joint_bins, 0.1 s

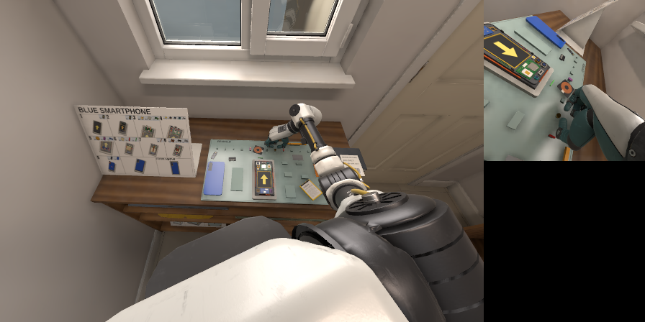R joints 20 33 73 65 -83 -71, 464 -380 25, 0 -2 -100, 47 88 -2, 6, tips 17 32 107, 18 62 108, 6 43 75, -10 40 66, -21 39 60. Torso joints 380. Base. Camera 65 -33 708, 49 -21 -85, -39 -92 0

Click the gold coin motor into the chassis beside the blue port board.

127 128 128 128 129 127 16 128 128 128 128 128 128 128 128 128 128 128 128 128 128 128 128 128 128 128
